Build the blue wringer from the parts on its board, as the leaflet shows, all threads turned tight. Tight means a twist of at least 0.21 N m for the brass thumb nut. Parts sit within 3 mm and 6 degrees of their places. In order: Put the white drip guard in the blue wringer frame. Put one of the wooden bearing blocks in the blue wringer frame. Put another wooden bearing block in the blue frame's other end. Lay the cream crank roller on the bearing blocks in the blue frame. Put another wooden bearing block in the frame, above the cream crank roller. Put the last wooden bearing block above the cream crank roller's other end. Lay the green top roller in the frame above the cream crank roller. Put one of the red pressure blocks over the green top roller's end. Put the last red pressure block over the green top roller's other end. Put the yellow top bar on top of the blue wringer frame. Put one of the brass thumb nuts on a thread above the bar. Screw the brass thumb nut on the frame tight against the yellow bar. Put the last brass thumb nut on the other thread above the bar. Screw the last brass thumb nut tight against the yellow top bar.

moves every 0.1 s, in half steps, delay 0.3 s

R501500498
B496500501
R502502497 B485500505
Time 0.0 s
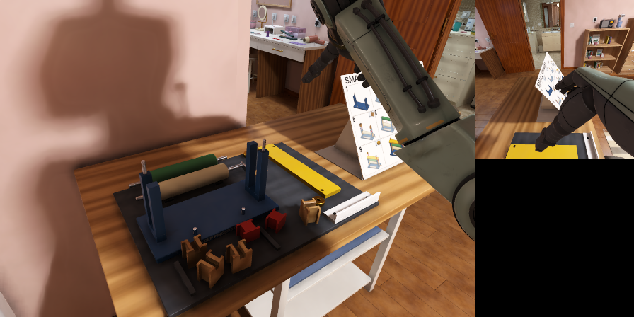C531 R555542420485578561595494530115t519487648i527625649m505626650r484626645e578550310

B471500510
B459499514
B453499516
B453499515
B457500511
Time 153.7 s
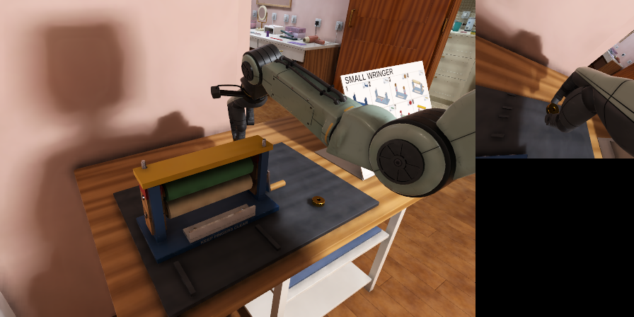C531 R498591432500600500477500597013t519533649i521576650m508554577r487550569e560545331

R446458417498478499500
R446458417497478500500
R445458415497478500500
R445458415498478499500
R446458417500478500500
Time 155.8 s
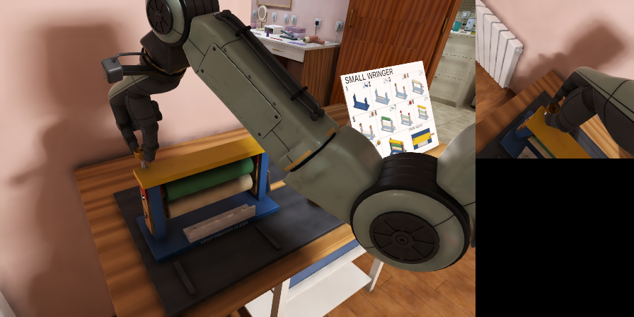C531 R455565368500600500426500568013t520533649i521577650m508554576r486552568e546550307

R501508496
R501510498
R501510498
R502508497
R502508497
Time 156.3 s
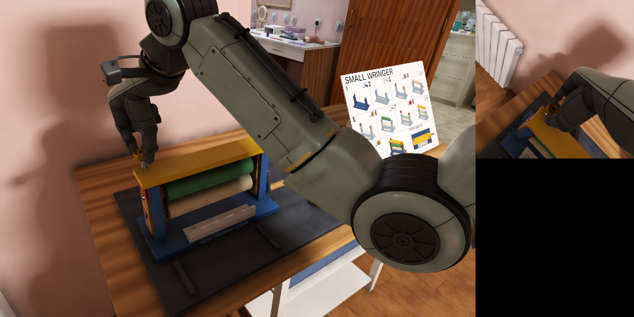C531 R455566367500600500426500568013t520533649i521577650m508554578r487551570e546550307

R501510498
R501510498
R502508497
hold
hold
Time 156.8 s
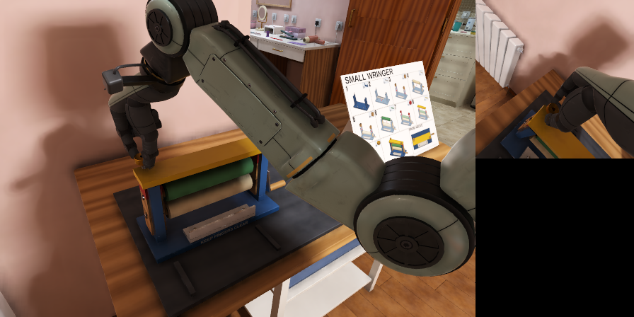C531 R455569367500600500426500568013t520533649i521577650m508554578r487551570e547551306

Rt501509498i501491498m500500501r500500501
Rt500499500i500501500m500500502r500500502
Rt499495500i500505500m500500503r500499503
Rt494496500i505504500m500500504r500499503
Rt487500500i512500500r500499503
Rt483506500i517494500m500500503
Rt485509500i515491500r500500502
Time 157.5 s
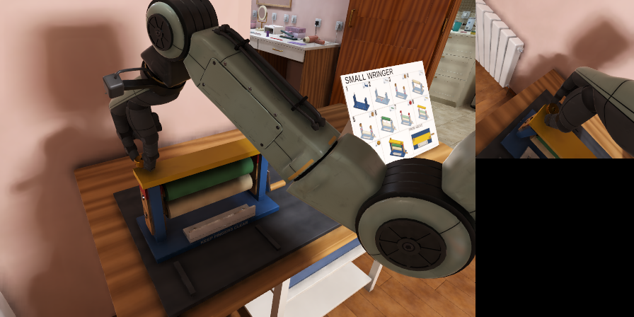C531 R455569367500600500426500568017t519530649i521579650m508554580r487550572e547551306

Rt494510500i507491500m500500502
Rt503511500i498490499r500500502
Rt509512499i493488497
Rt511508500m500500501
Ri495494498
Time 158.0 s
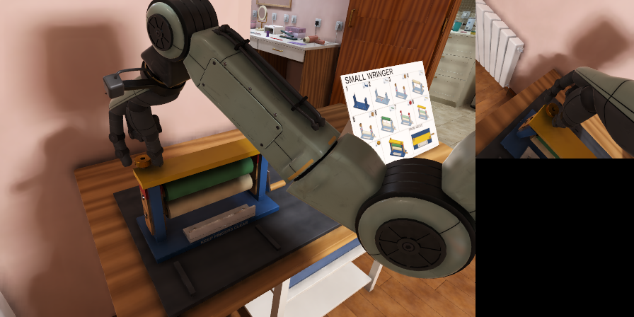C531 R455569367500600500426500568007t500536649i540572651m508554584r487550575e547551306

Rt510506499i494494497
Rt511506499i493495497m500500501
Rt513506498i493495497r500500501
Rt514507498i492494497
Rt514509497i492493497
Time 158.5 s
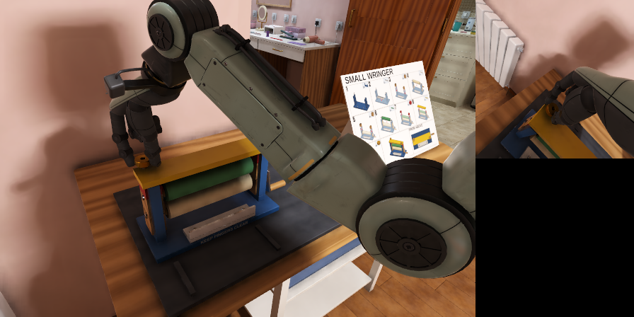C531 R455569367500600500426500568004t505538649i535569650m508554585r487550576e547551306

Rt514510497i493492497
hold
Rt506500500i497502500
Rt503497500i498504500
Rt501495500i498505500
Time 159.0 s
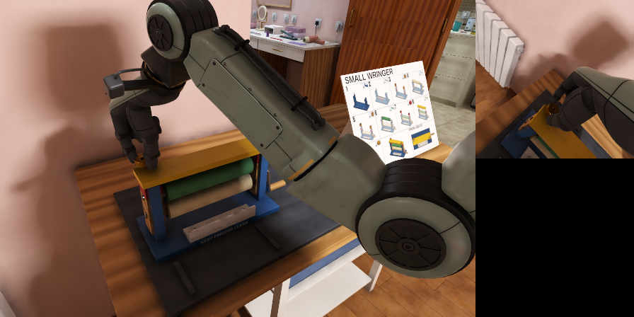C531 R455569367500600500426500568013t518533649i523575651m508554586r487550577e547551306

Rt497496500i501504500
Rt489499500i509501500
Rt482505500i516496500
Rt482510500i518491500
Rt488511499i511490499
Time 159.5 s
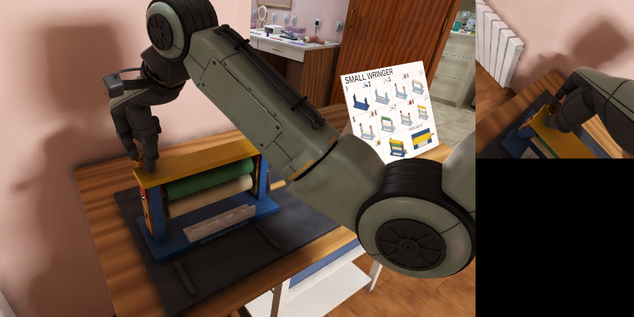C531 R455569367500600500426500568020t520528649i521581651m508554586r487550577e547551306

Rt499511499i502490499
Rt507512499i495489498
Rt510511499i493489497
Rt511507500i495493498
Ri495494498
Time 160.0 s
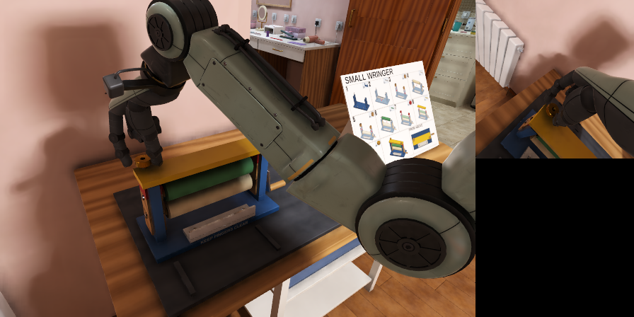C531 R455569367500600500426500568004t500539649i540570650m508554586r487550577e547551306

Rt512505499i494495497
Rt513506498i493495497
Rt514506498i492495497
Rt514508498i491494497
Rt514510497i492492497
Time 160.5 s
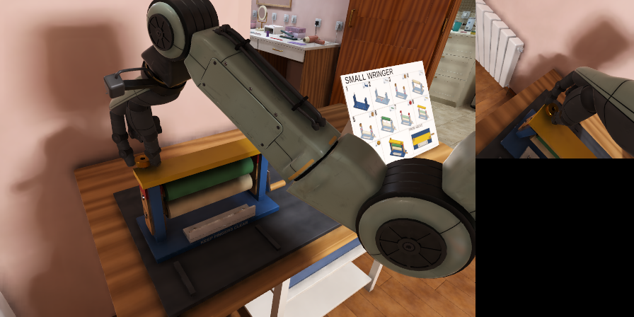C531 R455569367500600500426500568003t505539649i535569650m508554586r487550577e547551306

Rt512511497i494491497
Rt510512497
Rt504499500i498503500
Rt502496500i499505500
R501500496t500496500i500505500
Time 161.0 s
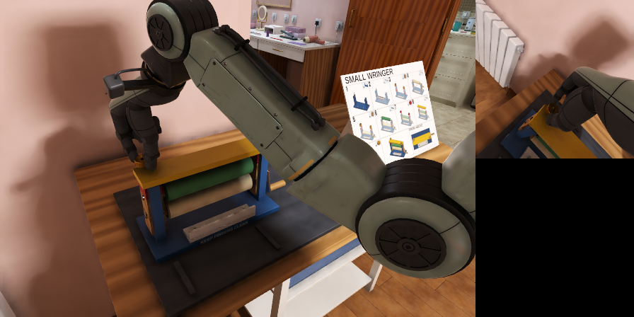C531 R455569367500600500426500568013t519532649i522576651m508554586r487550577e547551306

Rt493498500i506503500
Rt485502500i513498500
Rt481508500i518493500
Rt485510500i514490500
Rt494511499i506490499
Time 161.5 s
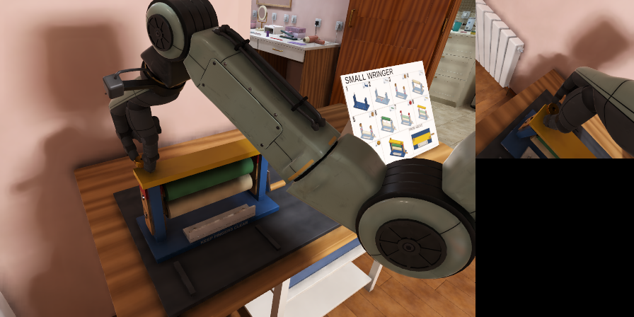C531 R455569367500600500426500568019t518529649i524581651m508554586r487550577e547551306

Rt504511499i497489498
Rt509512499i493488497
Rt511507500i494492498
Ri495494498
Rt511506499i494495497
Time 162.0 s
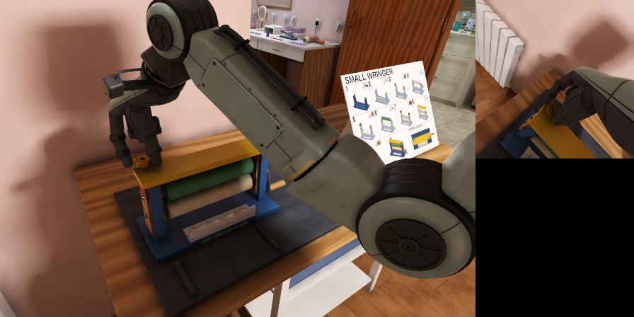C531 R455569367500600500426500568001t502540649i538567650m508554586r487550577e547551306

Rt512506498i494495497
Rt513507498i493495497
Rt514508497i492494497
Rt514509497i492493497
Rt513511497i493492497
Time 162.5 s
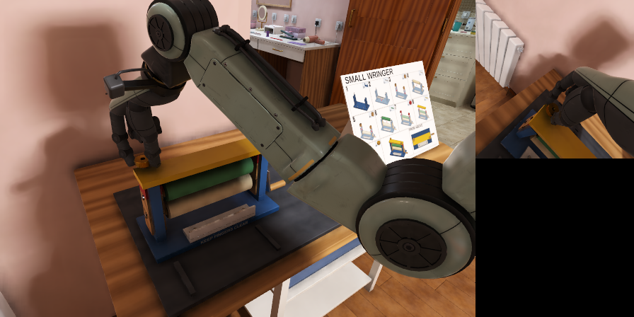C531 R455569367500600500426500568007t507536649i533571650m508554586r487550577e547551306

hold
Rt505500500i497502500
Rt502497499i498505500
Rt502495499i499506500
Rt497497500i503504500
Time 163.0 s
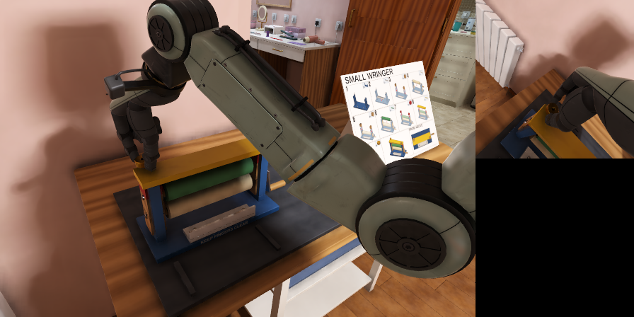C531 R455570368500600500426500568013t519532649i522575650m508554586r487550577e547551306

Rt488500500i510500500
Rt481506500i516494500
Rt482510500i517491500
Rt490510500i510490500
Rt501511500i501490499
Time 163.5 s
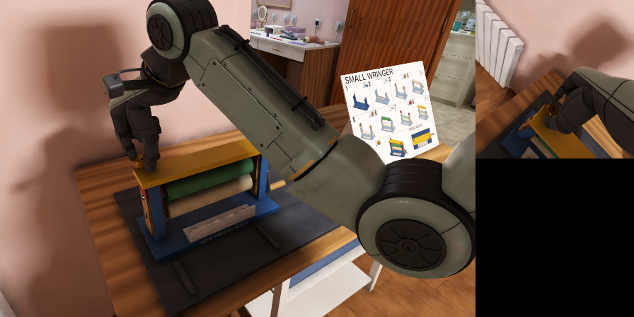C531 R455569367500600500426500568019t514529649i527580650m508554586r487550577e547551306

Rt508512499i494488497
Rt510511499i493489497
Rt510507500i495494498
Rt510506500i494495498
Rt512506499i494495497
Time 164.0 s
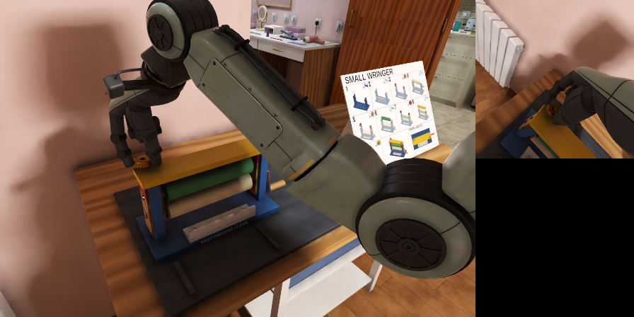C531 R455569367500600500426500568001t502540649i538567650m508554586r487550577e547551306

Rt513506498i493496497
Rt514507497i492495497
Rt514509497i492494497
Rt513510497i492492497
Rt511512497
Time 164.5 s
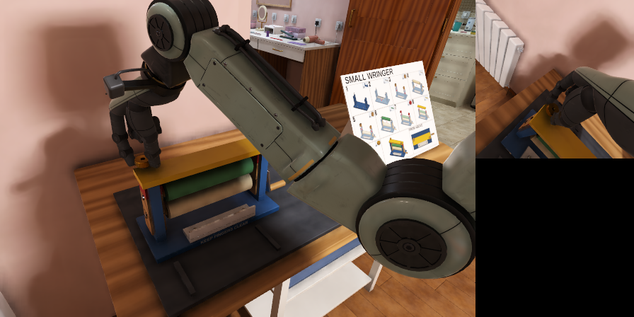C531 R455569367500600500426500568007t507536649i533570650m508554586r487550577e547551306

Rt509512497
Rt503498500i498504501
Rt502495499i499506500
R501500496t499495500i501506500
Rt491498500i507502500
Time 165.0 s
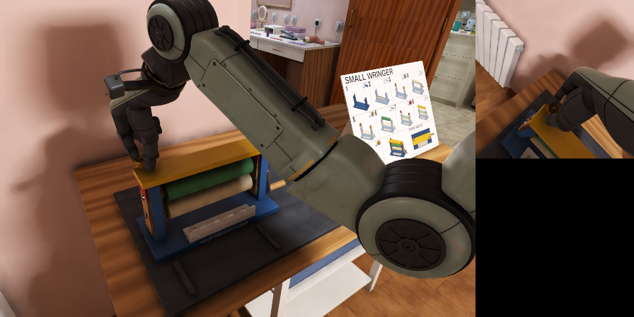C531 R455570368500600500426500568013t521533649i521575650m508554586r487550577e547551306

Rt484504500i515497500
Rt481509500i518492500
Rt487510500i513490500
Rt496511500i503490499
Rt505512500i495488498
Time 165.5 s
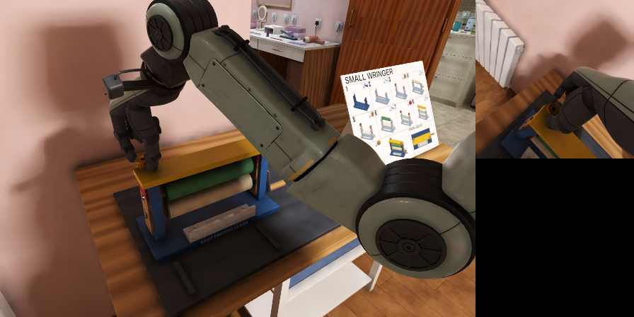C531 R455569367500600500426500568019t513529649i528580651m508554586r487550577e547551306

Rt509512499i492488497
Rt511508500i495493498
Ri495495498
Rt512506499i495495497
Rt513507498i494495497
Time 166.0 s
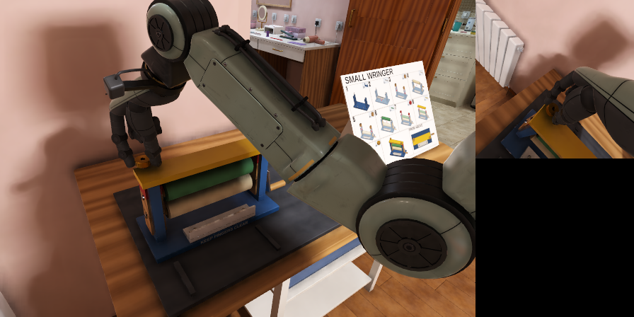C531 R455569367500600500426500568001t502540649i537567650m508554586r487550577e547551306

Rt514507498i493495497
Rt514508497i492494497
Rt513510497i492493497
Rt512511497i493492497
Rt510512497
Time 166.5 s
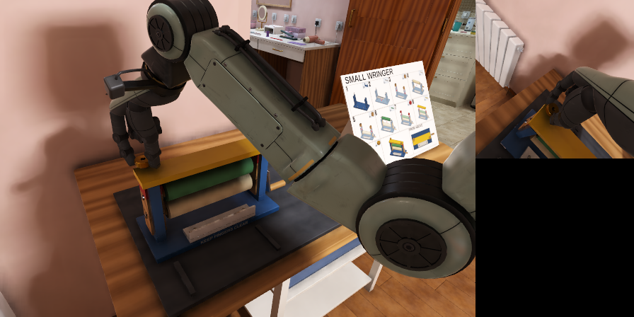C531 R455570367500600500426500568009t510535649i530572650m508554586r487550577e547551306

Rt505499499i497502500
Rt503496499i499505500
Rt501495499i499506500
Rt494497500i504504500
Rt486501500i512499500
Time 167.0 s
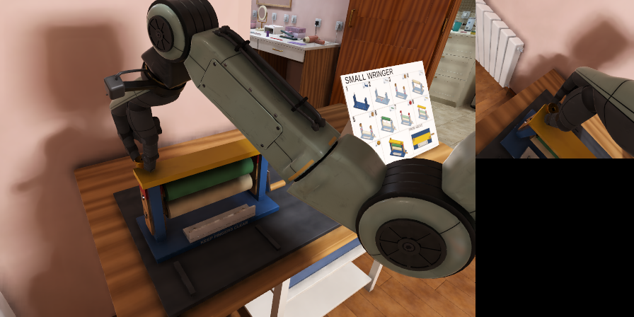C531 R455570368500600500426500568014t521532649i521577650m508554586r487550577e547551306

Rt481507500i518493500
Rt483510500i516490500
Rt492511500i507490499
Rt502511500i498489498
Rt509512499i493488497
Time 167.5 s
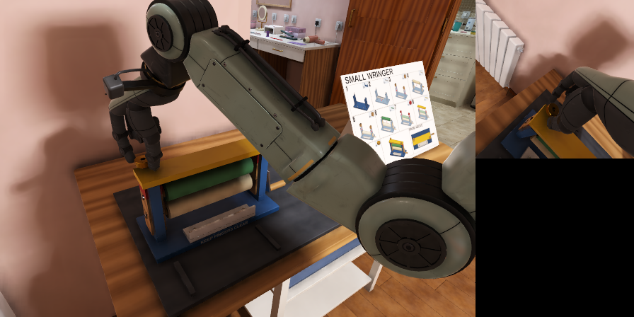C531 R455569367500600500426500568015t506532649i535577651m508554586r487550577e547551306

Rt511508500i494492498
Rt510506500
Rt511506500i495495498
Rt512506499i494495498
Rt513506498i493495497
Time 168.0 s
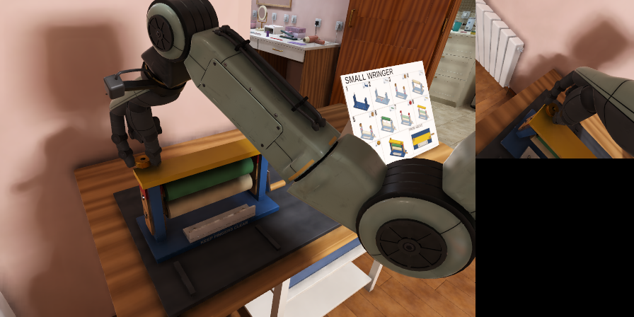C531 R455569367500600500426500568001t503541649i536567650m508554586r487550577e547551306

Rt514507498i492495497
Rt514509497i492493497
Rt514510497i493492497
Rt512511497
Rt506500500i496502500
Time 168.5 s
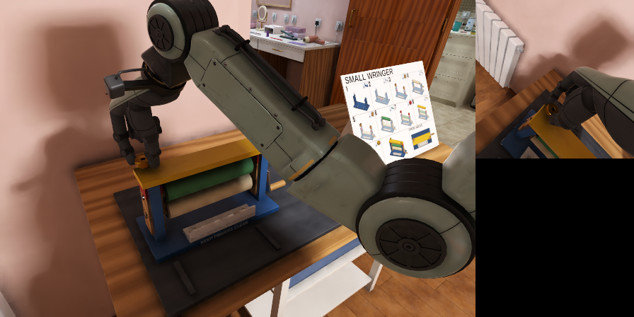C531 R455569367500600500426500568009t510535649i530573650m508554586r487550577e547551306

Rt504497500i498504500
Rt503496500i499506500
Rt498496500i502504500
Rt490499500i509501500
Rt482505500i516495500
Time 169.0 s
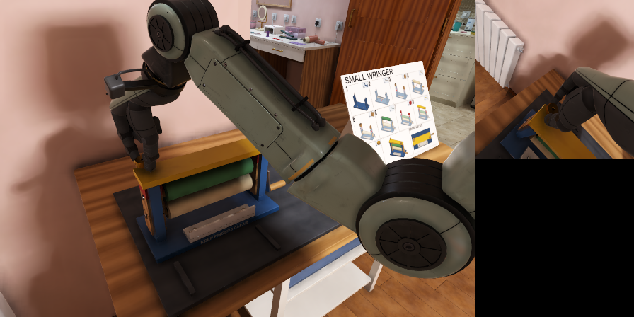C531 R455569367500600500426500568015t520531649i520577651m508554586r487550577e547551306

Rt481509500i517491500
Rt488510500i511490500
Rt499511499i502490499
Rt507512499i495489498
Rt510512499i493488497
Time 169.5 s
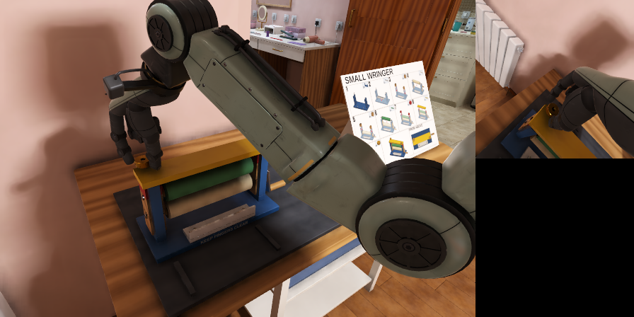C531 R455569367500600500426500568012t502533650i538575651m508554586r487550577e547551306

Rt510507500i494494498
Rt510506500
Rt512506499i494495497
Rt513506498i494495497
Rt514507498i492495497
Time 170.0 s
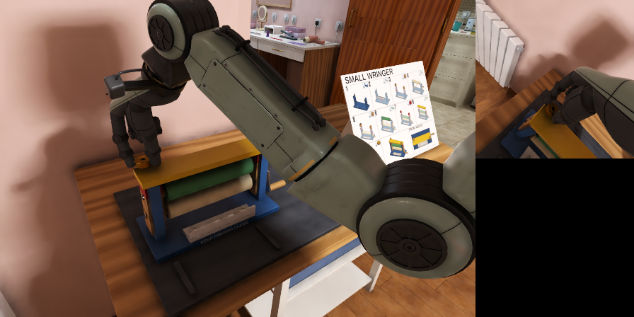C531 R455569367500600500426500568002t503540649i536568650m508554586r487550577e547551306

Rt514508497i492494497
Rt514510497i492493497
Rt512511497i494491497
Rt510512497
Rt505499500i498503500
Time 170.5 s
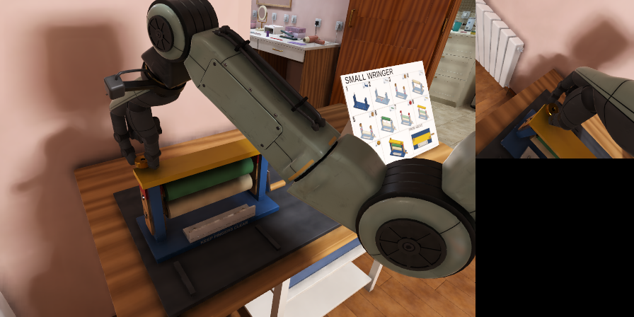C531 R455570367500600500426500568011t513534649i527574651m508554586r487550577e547551306

Rt503496500i499505500
Rt500495500i500505500
Rt493497500i506503500
Rt485502500i514498500
Rt481508500i518493500
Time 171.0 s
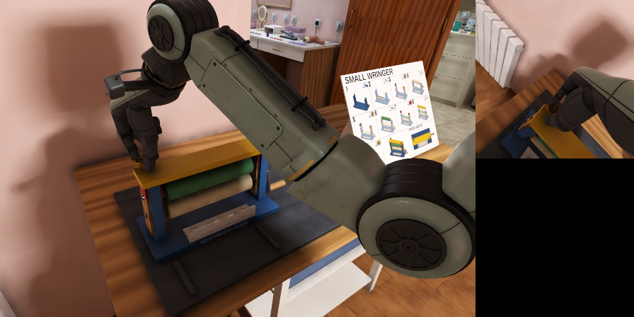C531 R455569367500600500426500568017t522530649i520579651m508554586r487550577e547551306

Rt485511500i514490500
Rt494511499i505490499
Rt504512499i497489498
Rt509512499i493488497
Rt511507500i494492498
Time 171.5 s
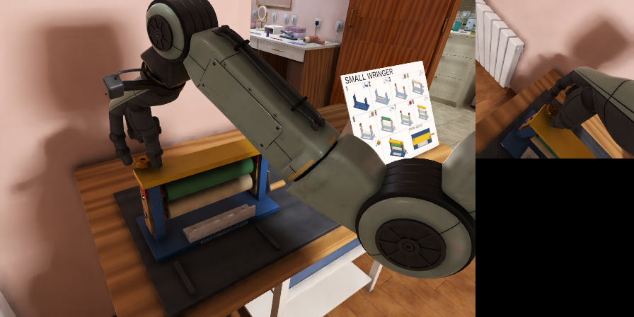C531 R455569367500600500426500568008t501536650i540573651m508554586r487550577e547551306

Ri495494498
Rt511506499i494495497
Rt512506498i494495497
Rt513507498i493495497
Rt514508497i492494497
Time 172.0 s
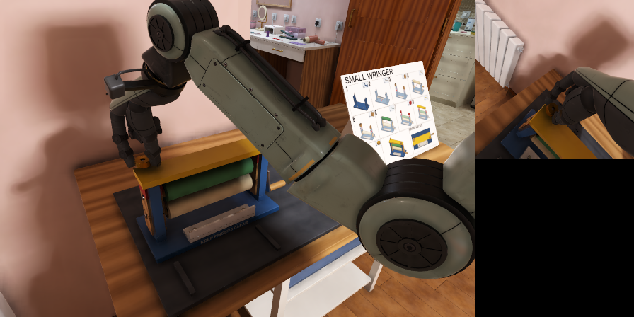C531 R455569367500600500426500568003t504539649i535568650m508554586r487550577e547551306

Rt514509497i492493497
Rt513510497i493492497
Rt511512497
Rt506500500i497502500
Rt503497500i498505500
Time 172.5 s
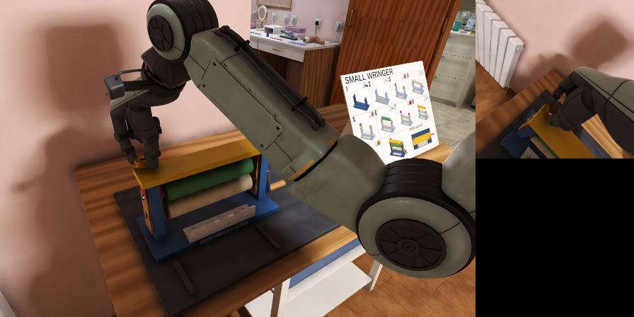C531 R455570368500600500426500568012t515533649i525575650m508554586r487550577e547551306

Rt502496500i499505500
Rt496496500i503503500
R501502498t488500500i511500500
Rt481506500i517495500
Rt482510500i517491500
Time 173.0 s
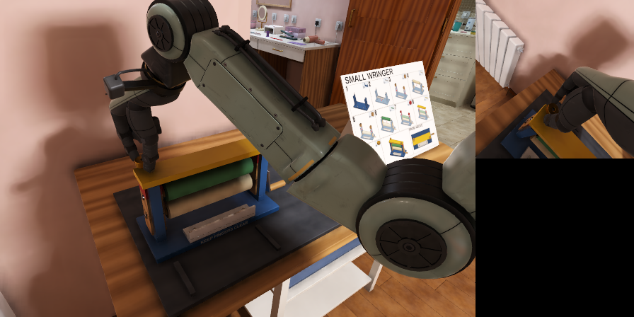C531 R455569367500600500426500568018t522529649i520580650m508554586r487550577e547551306

Rt490510500i509490500
Rt501511499i500489498
Rt508512499i493488497
Rt510512499i493489497
Rt510507500i495494499
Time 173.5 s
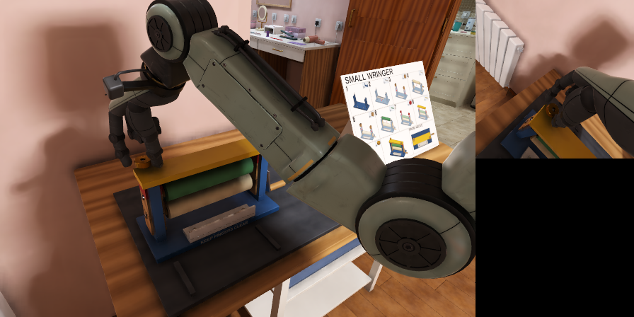C531 R455570367500600500426500568006t500537649i540571651m508554586r487550577e547551306

Rt511506499i495495498
Rt512506499i494496497
Rt513506498i493495497
Rt514507498i493495497
Rt514509497i492494497
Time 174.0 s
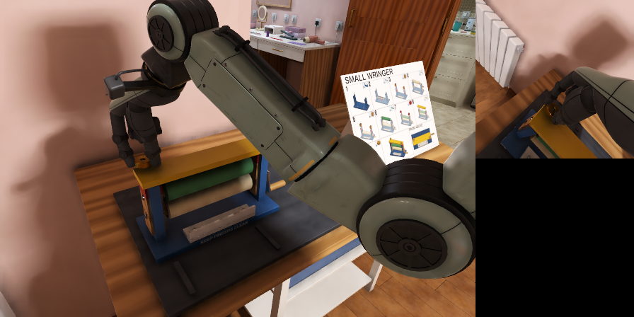C531 R455570367500600500426500568003t504539649i535568650m508554586r487550577e547551306

Rt514510497i493493497
Rt512512497i494491497
Rt510512497
Rt504498499i498504500
Rt502496499i499506500
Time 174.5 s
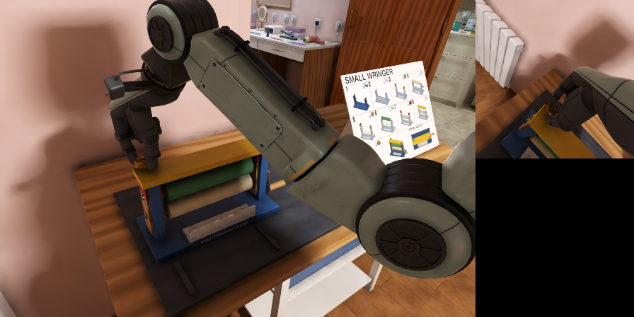C531 R455570368500600500426500568013t516532649i524575650m508554586r487550577e547551306

Rt498496500i500505500
Rt491498500i507502500
Rt483503500i515497500
Rt481509500i518492500
Rt486510500i513491500
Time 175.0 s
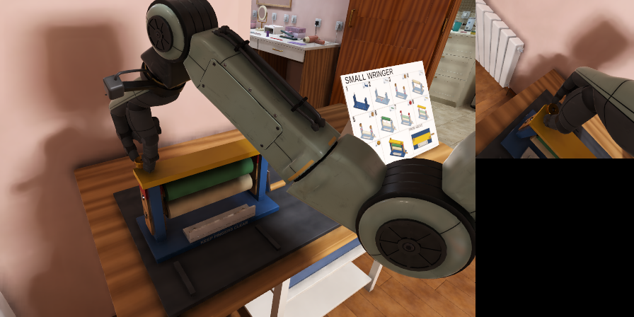C531 R455570367500600500426500568018t522529648i520580650m508554586r487550577e547551306

Rt497511500i504490499
Rt506512500i496489498
Rt510512499i493488497
Rt510507500i494493498
Rt510506499
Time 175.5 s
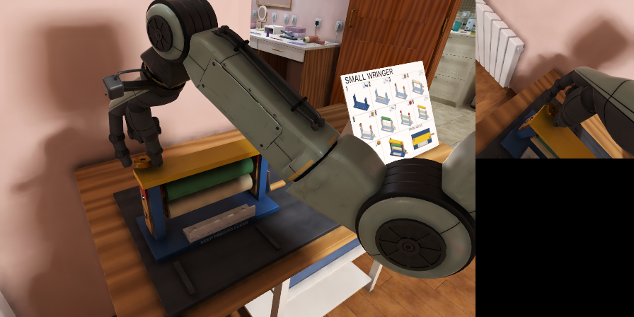C531 R455570367500600500426500568004t501539649i539570650m508554586r487550577e547551306

Rt511506499i494495497
Rt513506498i494495497
Rt514507498i493495497
Rt514508498i492494498
R502500497t514510497i492493497
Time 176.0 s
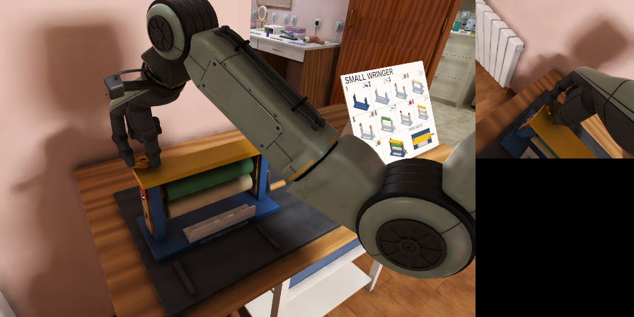C531 R455570367500600500426500568005t505537649i534569650m508554586r487550577e547551306

Rt513511497i493492497
Rt511512497
Rt504499500i497502500
Rt502496499i499505500
Ri499505500
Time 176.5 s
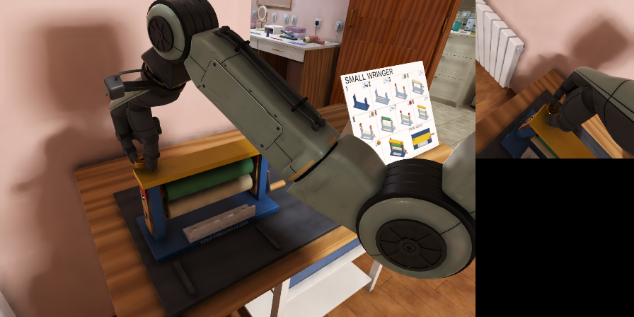C531 R455570367500600500426500568013t517532649i523575650m508554586r487550577e547551306

Rt495497500i505503500
Rt486501500i512499500
Rt481507500i518494500
Rt483510500i516491500
Rt492510500i507490499
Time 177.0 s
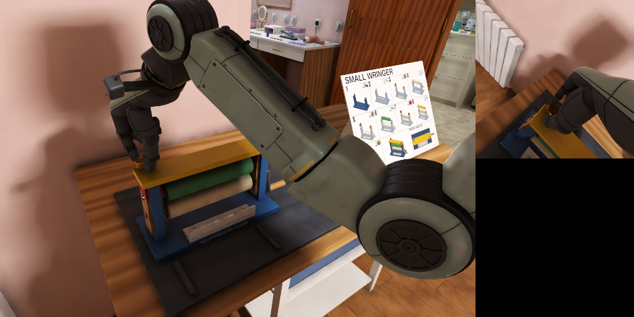C531 R455570367500600500426500568019t521529648i521580650m508554586r487550577e547551306

Rt502511500i498489499
Rt509512499i493488497
Rt511508500
Ri495494498
Rt511506500i495495498
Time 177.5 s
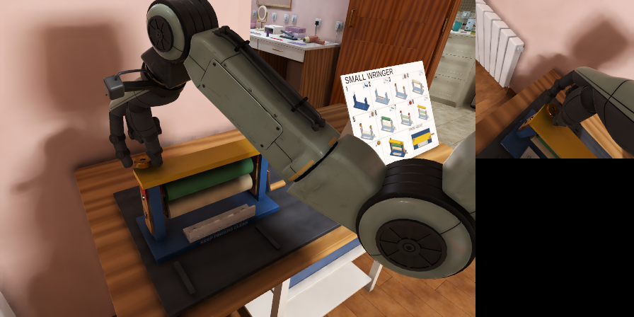C531 R455570367500600500426500568003t501539649i539569650m508554586r487550577e547551306

Rt511506499i493495498
Rt513506498i493495497
Rt514507497i492494496
Rt514509497i492493496
Rt513511497i492492497
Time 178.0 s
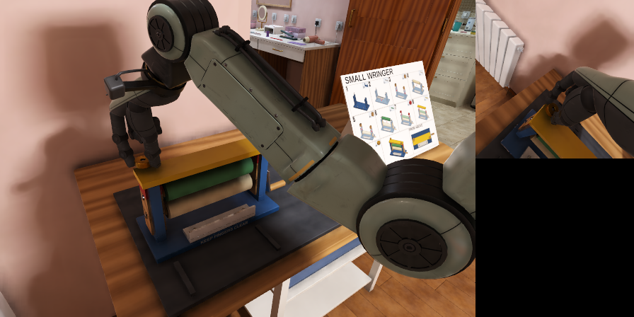C531 R455570367500600500426500568006t507537650i533571651m508554586r487550577e547551306

Rt511512497
Rt505500500i496502501
Rt503497499i499504500
Rt501495500i499505500
Rt498496500i502504500
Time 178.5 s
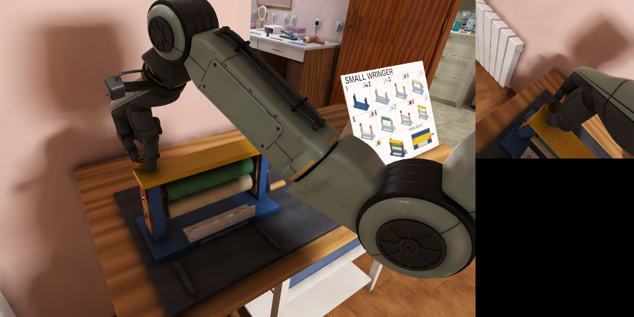C531 R455570368500600500426500568013t520533649i521576650m508554586r487550577e547551306

Rt490499500i509501500
Rt482505500i516496500
Rt481509500i518491500
Rt488510500i511490500
Rt499511500i502490499
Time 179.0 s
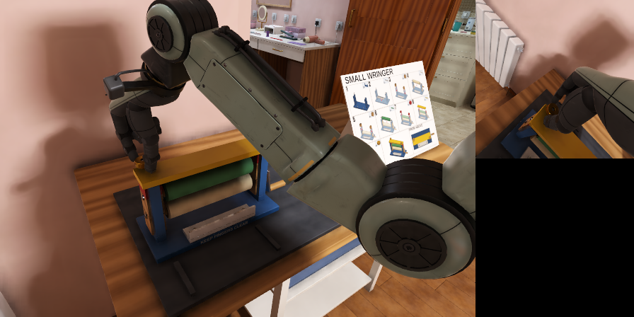C531 R455570367500600500426500568019t516528649i526581651m508554586r487550577e547551306

Rt507512499i494488497
Rt510512499i493488497
Rt510507500i495493498
Rt511506500i495494498
Rt511506499i494495497
